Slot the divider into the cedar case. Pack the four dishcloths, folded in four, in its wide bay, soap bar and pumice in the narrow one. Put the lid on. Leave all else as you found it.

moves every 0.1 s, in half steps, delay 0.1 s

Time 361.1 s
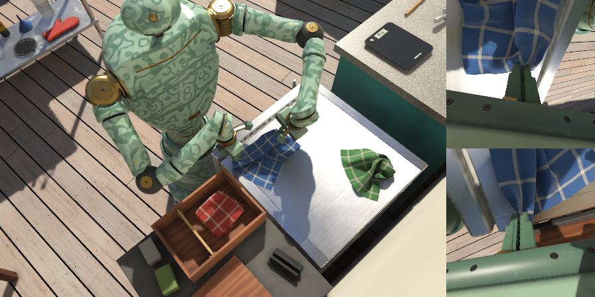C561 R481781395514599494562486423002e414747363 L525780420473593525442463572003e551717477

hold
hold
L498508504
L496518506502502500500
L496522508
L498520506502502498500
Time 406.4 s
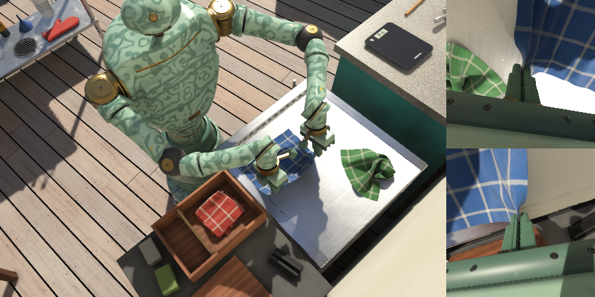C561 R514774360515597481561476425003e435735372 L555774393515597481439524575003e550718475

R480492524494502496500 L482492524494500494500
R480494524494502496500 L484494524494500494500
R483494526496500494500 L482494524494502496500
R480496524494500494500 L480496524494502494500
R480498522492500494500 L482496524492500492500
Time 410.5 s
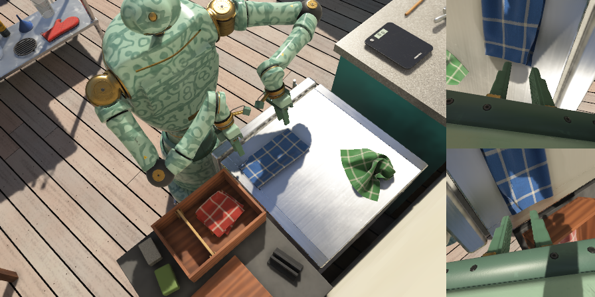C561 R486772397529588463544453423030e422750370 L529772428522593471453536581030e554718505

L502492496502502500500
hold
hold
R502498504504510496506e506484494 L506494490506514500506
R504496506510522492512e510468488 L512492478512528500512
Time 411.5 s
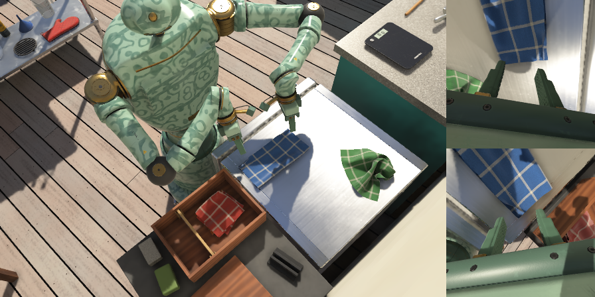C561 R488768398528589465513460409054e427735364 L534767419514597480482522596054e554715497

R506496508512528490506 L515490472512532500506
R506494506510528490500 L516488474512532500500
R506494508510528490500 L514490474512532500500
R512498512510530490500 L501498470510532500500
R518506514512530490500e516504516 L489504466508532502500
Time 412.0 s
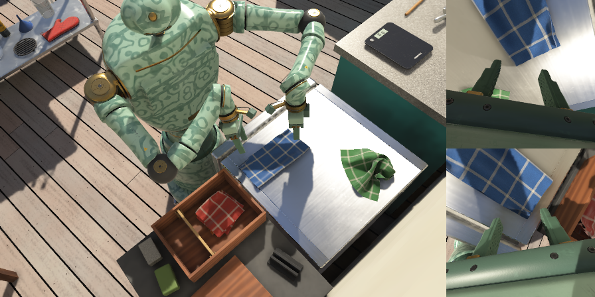C561 R490767400528590466485469406060e429731365 L538765412509599489512510599060e554713488

R522508516512530488500e516510518 L483506466506534502500
R522506516510530488500e518506518 L483506466504534502500
R522506516510532490500e518502518 L483508466504534502500
R522506514510532490500 L483508466506534502500
R522506514510532488500 L483506466506534502500
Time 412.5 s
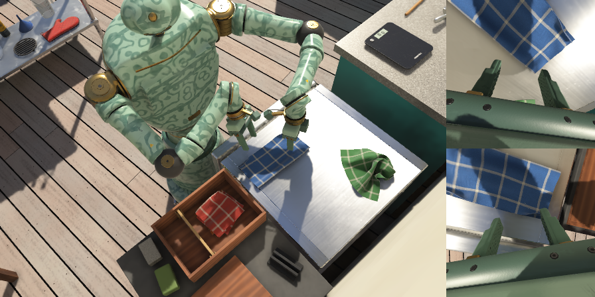C561 R496769404526591467455481413060e434731369 L534767402504600493542504590060e551716476

R522506516510530488500 L483506466504534502500
R522506516510530488500 L483506466504534502500
R522506516510530488500 L483506466506534500500
R522506514510530490500 L483506466506534500500
R520506514510528490500e512510520 L483506468504532502500
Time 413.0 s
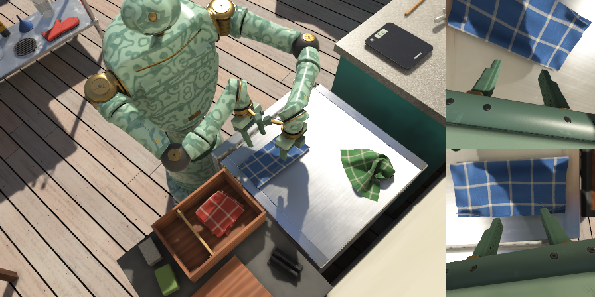C561 R503771408527591467430495429060e438731374 L530769393501600499569500572060e546718465

R512504510506518492500 L490504482502520502500
hold
L500498500
hold
R502502500 L500504502
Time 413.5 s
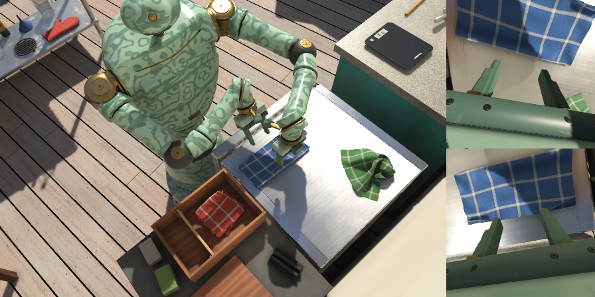C561 R505772409527591467423500437060e440732377 L528770389500600500577500563060e543719459

R510518500 L496524506
R518536502 L494544512
R522544502 L492554516
R520546500500500500500 L490558516498498500500
R516552498 L492562510
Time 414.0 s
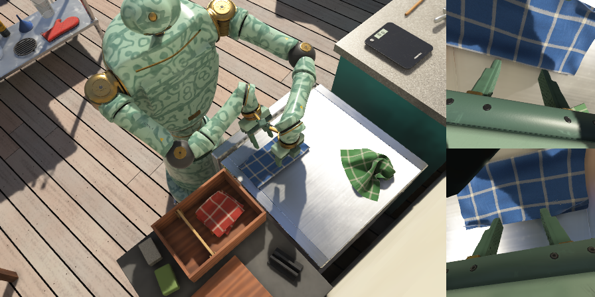C561 R509780409527591467423500437060e440737380 L527779392500600500577500564060e543724461

R510552496 L494560504
R504534498 L496536500
L498512500
R500500500
hold
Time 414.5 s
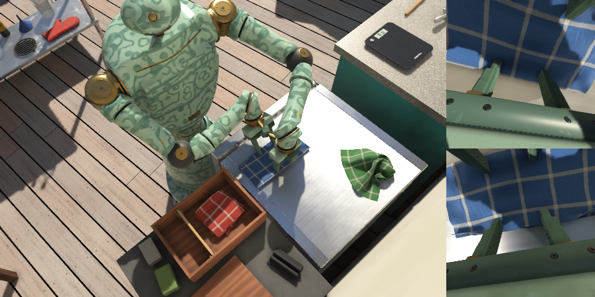C561 R511789408526591467423500437060e439743382 L526790393500600500577500564060e542731463

hold
R500500500 L500500500
R500502500 L500502500
R500504500 L500504500
R500504498 L498504500
R500504498 L498504500
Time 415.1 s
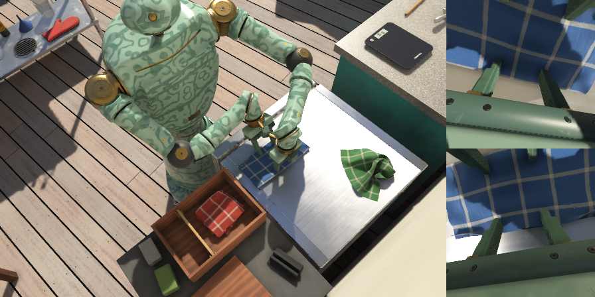C561 R511790408527591467423500437060e439743382 L526790393500600500577500564060e542732463

L500504502
R500502500 L500504502
R502504500 L500504502
R502504498 L498504500
R500504498 L498504500
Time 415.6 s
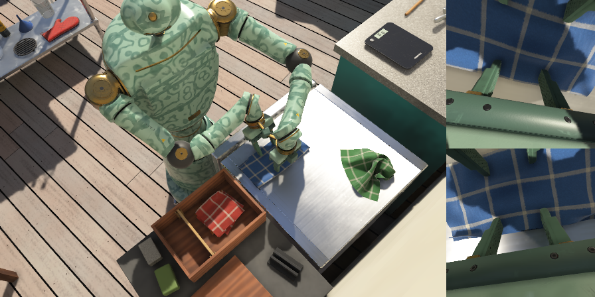C561 R511791408526591467423500437060e439743383 L526791393500600500577500564060e542732463

R500504498 L498506500
R500504500
hold
hold
hold
R500504498502500500490 L500504500500500500490
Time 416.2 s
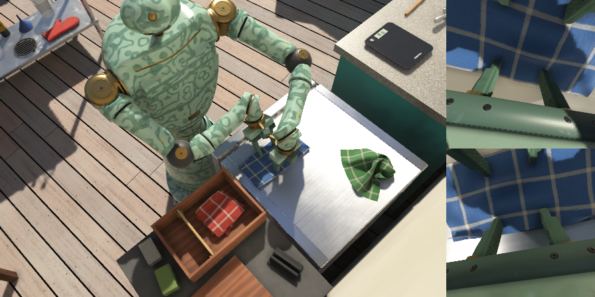C561 R512791408527591467423500437060e439743383 L526792393500600500577500564060e542733463

R500504498502500500490 L500504500500500500490
R500504500500500500490 L500504502500500500494
R500504500500500500494
L500506502
hold
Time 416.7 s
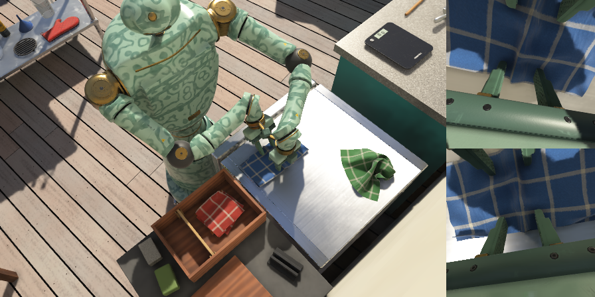C561 R512791407526591467423500437044e439743383 L526792393501600499577500564044e542733463

R500504500500500500490 L500504502500500500490
R500506500500500500490 L500504502500500500490
R500506500500500500495 L500506500500500500495
R500504500
hold
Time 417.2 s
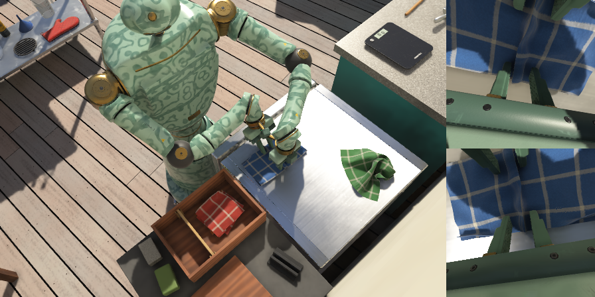C561 R512791407527591467423500437029e439743383 L526792392501600499577500564029e542733463

L500504502
R500504500502500500490 L500504502500500502490
R500506500500500500490 L500504502500500502490
R500504500500500500494 L500506502500500500494
hold
hold
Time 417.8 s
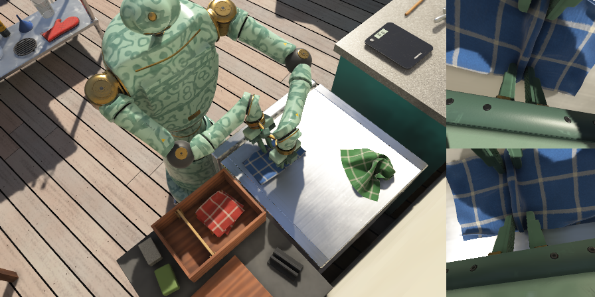C561 R512791407527590467423500437015e439743383 L526792393500600499577500564015e542733463

L500504500
R500506500500500502493 L500504500502500500493
R500506500500500502493 L500506500502500500493
R498506500
L502504502
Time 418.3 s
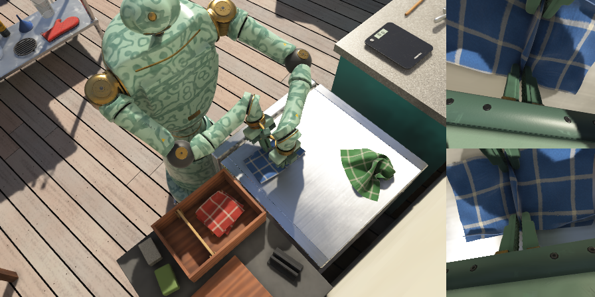C561 R512791407527591467423500437007e439743383 L526792392500600500577500564006e541733463

hold
hold
hold
L500506502
hold
hold
hold
hold
R498504500 L502504502
hold
R500506500
L500506502
hold
hold
hold
hold
L502504502
hold
hold
R498504500 L500506502
hold
R500506500
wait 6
L502504502
hold
R500504500
L500506502
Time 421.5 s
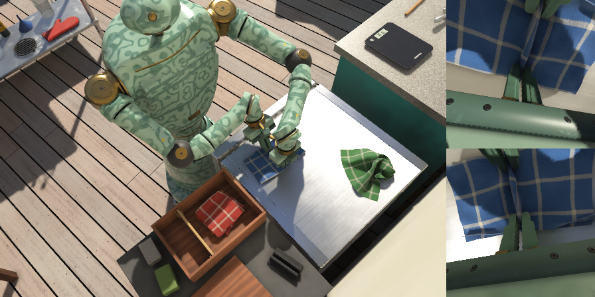C561 R512791407526591467423500437007e439743383 L526792393500600500577500564006e542733463

hold
hold
hold
R500506500
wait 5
R498504500
hold
R500506500
L500504502
hold
hold
L502506502
hold
hold
hold
hold
R500500500500500500500 L500500500
hold
L500500500500500500495
hold
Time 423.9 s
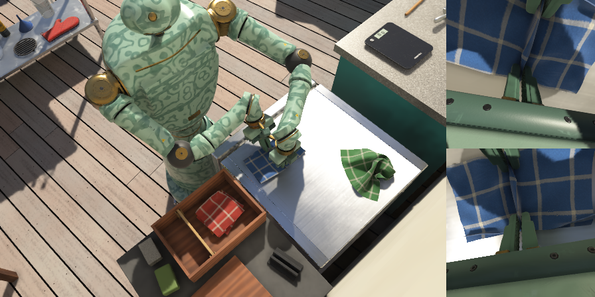C561 R512791407527591467423500437006e439743383 L526792392500600500577500564006e542733463

hold
hold
R500500500 L500500500
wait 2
R500500500500500500490
R500500500500500500510 L500500500500500500510
R498500500500500500505 L500500500500500500506
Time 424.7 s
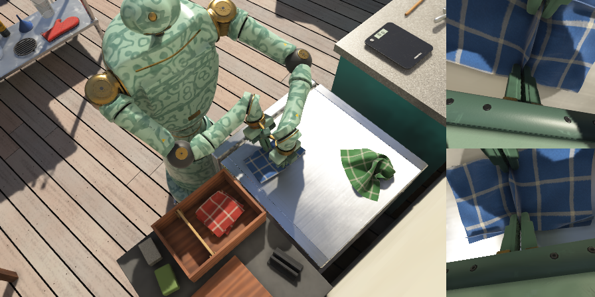C561 R512790407527591467423500437004e439743383 L526792392500600500577500564009e542732463

R498502500
hold
R500500502500500500495 L498500502500500500495
hold
hold
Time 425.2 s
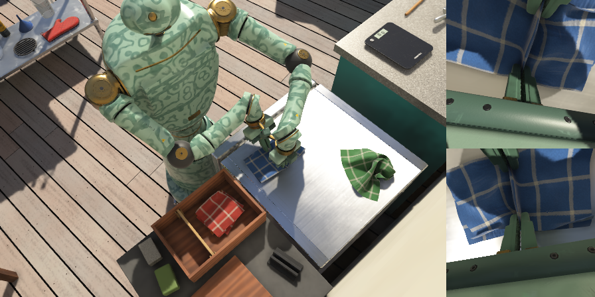C561 R512791407527591467422500437004e439743383 L526792392500600500577500564004e542732463

L500500500
hold
L500500500500500500490
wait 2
R500482502502494502500 L500480500500496500500
R500466502504490502500 L500458500502492502500
R498454500504492502500 L500448500504494504500
R496450500504498504500 L498448500
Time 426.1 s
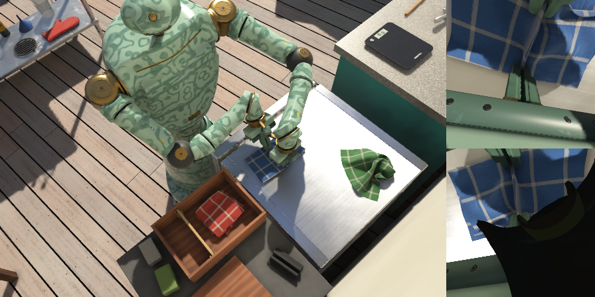C561 R512787408527591469425500434004e439742382 L526787392499600500575500566003e542730462

R496448500504496504500 L498448500504496502500
R496448498504494504500 L500448502504494504500
R496450496502492504500 L500448502504492504500
R496450496502492504500 L500448500504492502500
R496450498504492502500 L500450500504492502500
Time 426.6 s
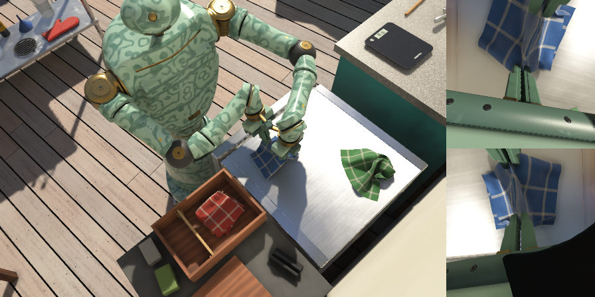C561 R511774407526593474428500430004e441734378 L526774393496600504572500570003e544721461

R494450496504492502500 L500452502504492504500
R486460494502484504500 L496460504502484504500
R480470490502474504500 L492468504502474504500
R476474488502470504500 L488474506504470504500
R476474488502470504500e478502476 L486474506504470504500
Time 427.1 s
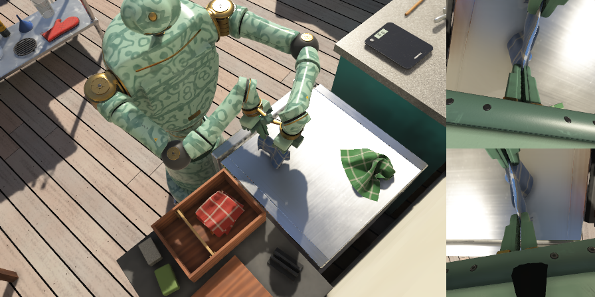C561 R508762406526594480439500421004e439728373 L525762393492600505562500579003e544713460

R476474488502470504500e480504480 L488474506502470504500
R478474488502470506500 L488474508502470504500
R478474486502472506500 L486474508502470504500
R478474486502472504500 L486474508502470504500
R478476488502470504500 L486474508502470506500
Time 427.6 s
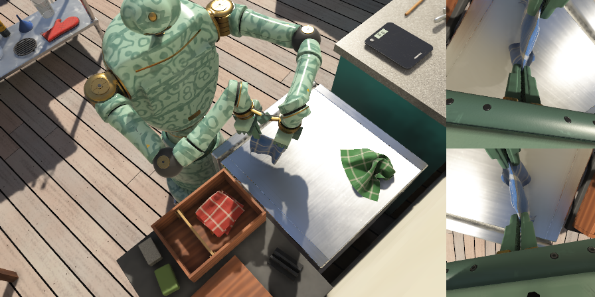C561 R502755402527596490463500407004e433727367 L522755395487599505537500593003e545707462

R478476488500470504500 L484474508502470506500
R472480485500470504500 L476478506500470504500
R464484481500470504500e472508481 L466484505500470502500
R460488481500468502500 L462488505500470502500
R462490481500468502500 L460488505500470502500
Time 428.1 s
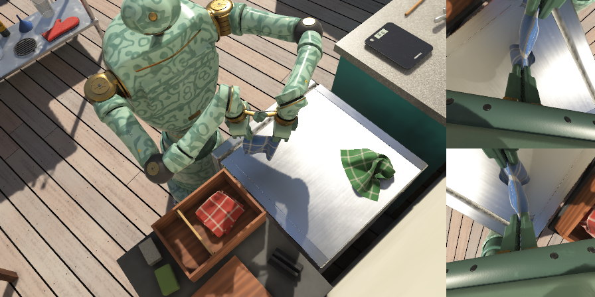C561 R495750398525597498490500401004e427726362 L516750396483598501510501600003e546702464

R464488481500470504500 L462486505500468502500
R466488483500472504500 L464488503500470502500
R478492490500482502500 L476492502500482502500
hold
R498500500
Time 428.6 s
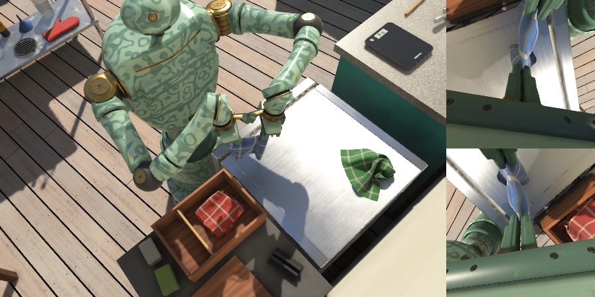C561 R486747393524597504515501401004e420727357 L507747397482598496485501599003e546698465

hold
hold
hold
hold
R486490494498486500500 L484490500502486502500
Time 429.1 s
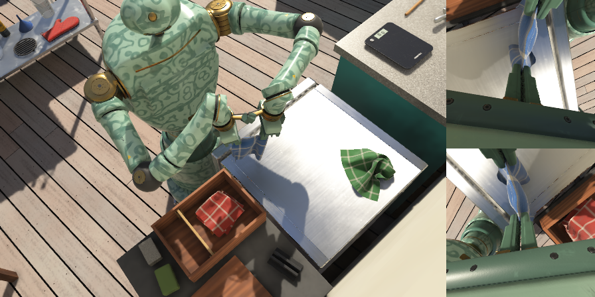C561 R486747393523597504515501401004e419727357 L507747397481598496485501599003e546698465

R472482487498472500500 L466482499502472502500
R464482481498468502500 L456480499500468502500
R464486481498470502500 L456484503500470502500
R468488483498470502500 L458488505500470502500
R466490483500470502500 L456490503500470502500
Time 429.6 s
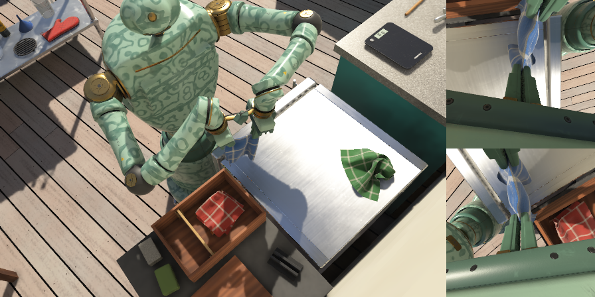C561 R479744390522597508536499407004e414726354 L499744397481598493464500593003e545693464

R458494479500478502500 L452492493498478502500
R452498475500486502500e448488479 L446496483500486502500
R449502473500490502500e442484479 L444500479500490500500
R449502473500490500500 L446502479500490500500
R449502473500490500500 L448502481500490500500
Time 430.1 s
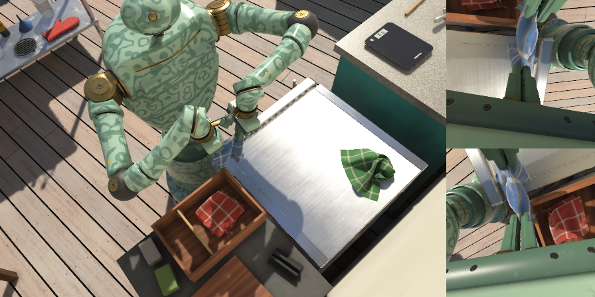C561 R468743383519598511552500415004e402724349 L486742394482598489448499585003e540689457

R449502473500490500500 L448502481500490500500
R449502473500490500500 L446500481498490500500
R450502475498490502500 L446500479498490500500
R450500475498492502500e440490495 L446500479500492500500
R451502473500492500500e438492499 L448502479500492500500
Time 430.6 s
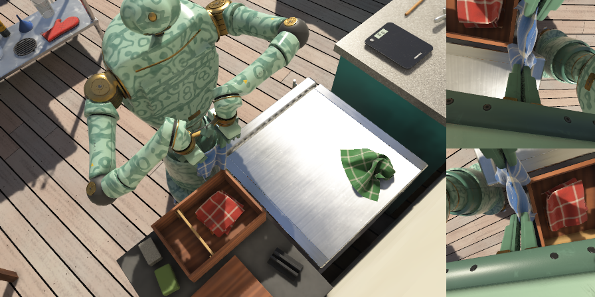C561 R455743376518598513560499420004e386725347 L472743389483598487440500580003e531686447

R459510469e446506503 L456510475
R469518467 L467516469
R473520465 L473520467
R475518464 L473520465
R473520465 L471520465
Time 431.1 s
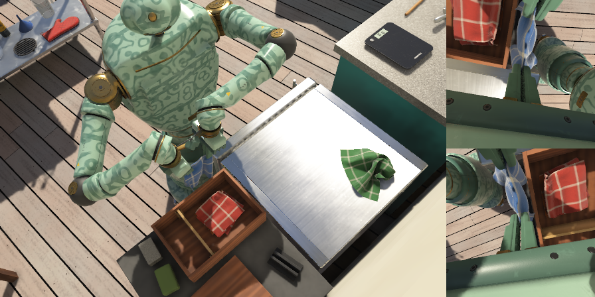C561 R445746368518597514563500422004e372726348 L462746382483598487437499578003e521688438

R477522464 L477520464
R497528462 L499526464
R521534462e520532506 L521534464
R535536461e534538505 L533538461
R533534463 L531536463
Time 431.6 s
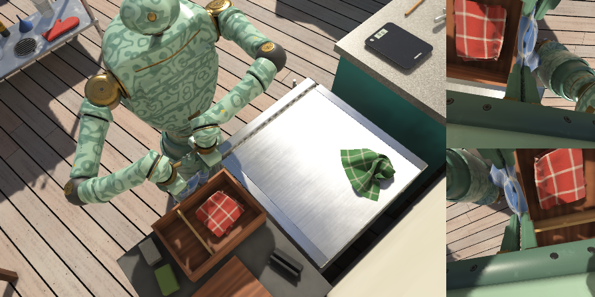C561 R442754357517598514563500422004e368732350 L459753371483598487437499578003e515694432

R518520478498500500500 L518520478
R506506494 L506506492498498500500
L500498502
hold
hold
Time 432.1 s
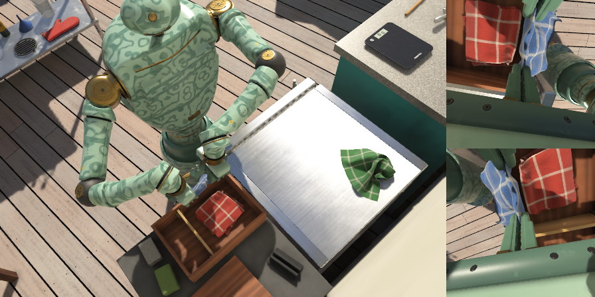C561 R447759352517598513563500422004e373736350 L463759365483598486437500578003e515699431

hold
hold
R508508490 L508508490
R518518478 L516516478
R521522474 L521522472
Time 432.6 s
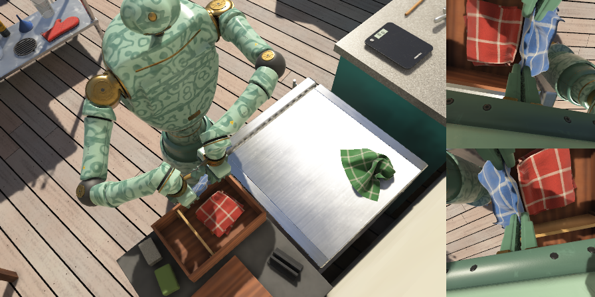C561 R448760351517598513563500422004e373737350 L464760364483598487437500578003e515700431

R521520474 L521522472500500500500
R523522474 L521522474
R523524472 L521524474
R523524472e532524511 L523524472
R523524472 L523524472
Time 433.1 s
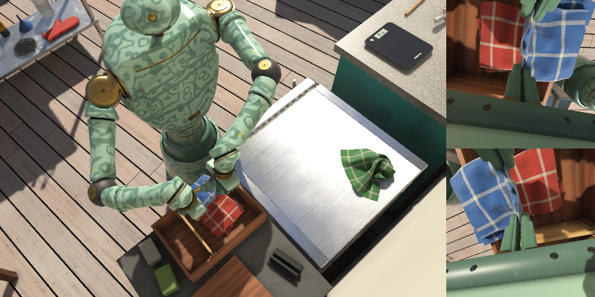C561 R454766343517598514563500422004e380741352 L471766356483598487437499578003e511706429

R523524474 L523524472
R521524474498500498500 L521524474498500498500
R521524474 L519524474496500498500
R521524474496500498500 L519524474
R521522474494500496500 L521524474496498496500
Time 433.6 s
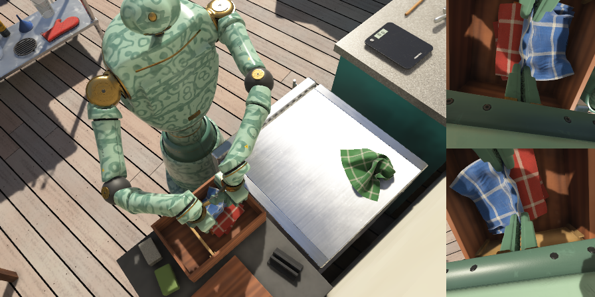C561 R460773335517598513563499422004e388746355 L477773349483598486437501578003e506712426

R522522476494500496500 L521522474494498494500
R522522476494500494500 L521522474494500494500
R522520476494500494500e526518516 L520520476494500496500
R512512484e518512512 L512512484
R504502496
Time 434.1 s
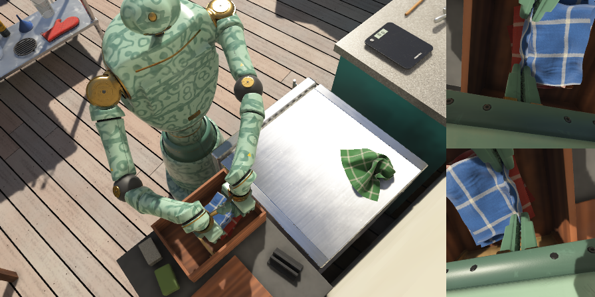C561 R465779329521597510563494423004e396750358 L482779342487598482437505578003e497717424

R500498502498500500500
hold
hold
hold
R494482506 L496482506
R490466512 L492464510498498498500
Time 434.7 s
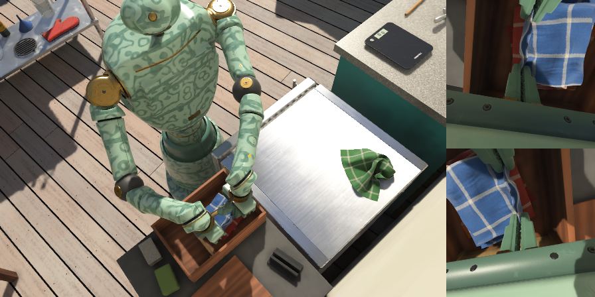C561 R466779328521597508563493423004e396751359 L483779342487597482437506578003e496717423

R490458514 L492458514
R490460514 L490460516e530468507
R488458516 L488458516e526466510
R484456518 L486456518e522468508
R484452518 L484452520e520468508
